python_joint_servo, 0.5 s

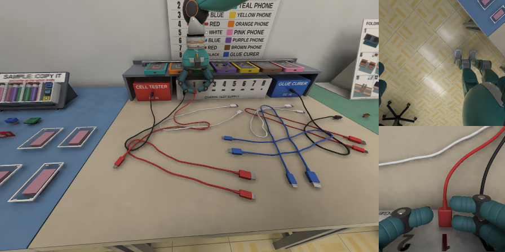R joints 73 74 -83 84 96 -70 -24, 472 -408 47, -4 0 -100, 66 75 -2, 17, tips 0 -18 130, 12 16 130, -12 17 130. L joints -3 145 30 86 -36 101 -69, 346 330 490, 0 0 -100, 0 -100 0, 126, tips 0 75 145, 12 -74 147, -12 -74 147. Torso joints 485. Base. Head -46 39. Camera 168 -61 253, 54 -56 -63, -72 -70 0
right.servo_j([1.280, 1.300, -1.449, 1.471, 1.669, -1.221, -0.425])
right.gripper.move(0.017)
right.move_thumb(0.000, -0.018, 0.130)
right.move_index(0.012, 0.016, 0.130)
right.move_middle(-0.012, 0.017, 0.130)
left.servo_j([-0.045, 2.529, 0.517, 1.499, -0.627, 1.762, -1.206])
left.gripper.move(0.126)
left.move_thumb(0.000, 0.075, 0.145)
left.move_index(0.012, -0.074, 0.147)
left.move_middle(-0.012, -0.074, 0.147)
torso.move(0.485)
base.move(0.000, 0.000, 0.000)
head.move(-0.800, 0.682)

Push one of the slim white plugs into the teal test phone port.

right.servo_j([1.251, 1.498, -1.437, 1.787, 1.638, -1.189, -0.072])
right.gripper.move(0.022)
right.move_thumb(0.000, -0.020, 0.130)
right.move_index(0.012, 0.019, 0.130)
right.move_middle(-0.012, 0.018, 0.130)
left.servo_j([-0.041, 2.528, 0.517, 1.500, -0.627, 1.763, -1.204])
head.move(-0.798, 0.682)
